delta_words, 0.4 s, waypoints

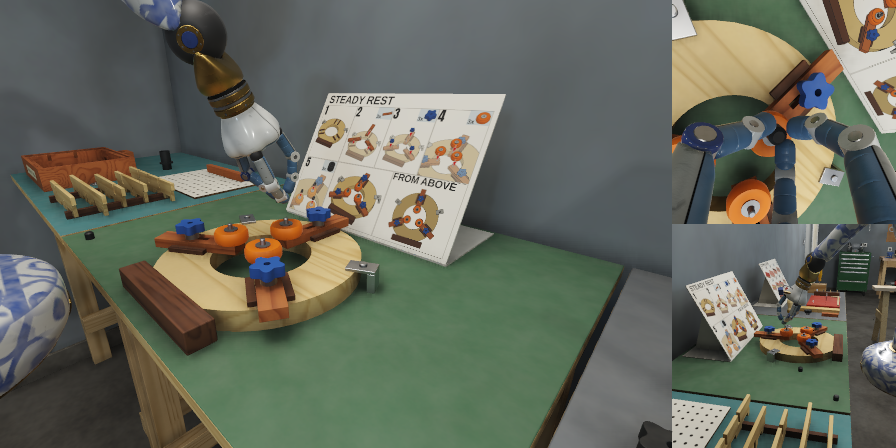R -92 161 587, 33 90 30, 89 -18 -43, 13, tips 0 -16 146, 10 6 144, -13 9 146. Base. Camera 279, 0 35 94, 100 1 0

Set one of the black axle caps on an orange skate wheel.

R right 9 down 18 near 19 cw 3 close 13t500504499i500500499m503495498 B500500500
